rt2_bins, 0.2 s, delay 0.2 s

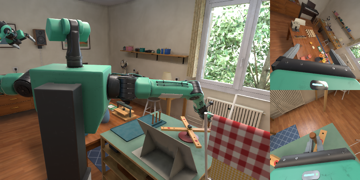R 544 -911 167, 33 -60 -73, -88 -47 -1, 13. L 467 513 747, 90 0 -44, 19 -89 41, 110. Base. Camera -722 -315 786, 96 3 -29, 4 -100 3

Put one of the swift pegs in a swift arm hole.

0 125 126 124 128 128 128 255 128 128 128 128 128 128 0 128 128 128
